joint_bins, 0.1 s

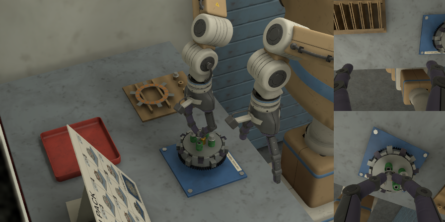R joints 120 -5 -125 91 -51 28 -104, 384 -61 146, 0 0 -100, 36 -93 0, 6, tips 0 -12 145, 0 11 147. L joints 130 21 -110 112 -71 32 -89, 347 171 249, 0 0 -100, 0 -100 0, 126, tips 0 75 146, 0 -74 147. Torso joints 502. Base. Camera 862 920 1128, -28 -71 -64, -92 39 -3

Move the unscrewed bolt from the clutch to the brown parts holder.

131 145 132 147 123 121 150 0 128 128 128 128 128 128 128 128 128 128 128 128 128 255 128 128 128 128 128 128 128 128 128 128
